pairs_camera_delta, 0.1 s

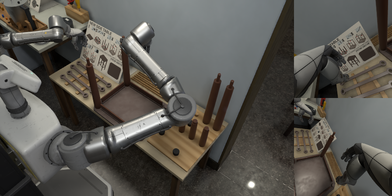R -26 -202 1226, -1 67 74, 7 -74 67, 62, tips 12 12 134, 25 90 135, 6 90 136, -11 90 132. L -412 -320 1573, 1 68 74, -63 58 -52, 36, tips 14 -24 134, 25 -77 135, 6 -76 135, -11 -77 132. Base. Camera 1218, 0 -67 -74

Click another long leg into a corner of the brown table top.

R: position x=+65 y=+7 z=-8 rotation rx=+0.0 ry=+3.1 rz=+2.6 grip=+1 thumb thumb_x=+0 thumb_y=+0 thumb_z=+0 index index_x=+0 index_y=+0 index_z=+0 middle middle_x=+1 middle_y=+1 middle_z=+0 ring ring_x=+0 ring_y=+0 ring_z=+0 | L: position x=+0 y=+0 z=+0 rotation rx=+0.0 ry=-0.1 rz=+0.0 grip=-1 thumb thumb_x=+0 thumb_y=+0 thumb_z=+0 index index_x=+0 index_y=+0 index_z=+0 middle middle_x=+0 middle_y=+0 middle_z=+0 ring ring_x=+0 ring_y=+1 ring_z=+0
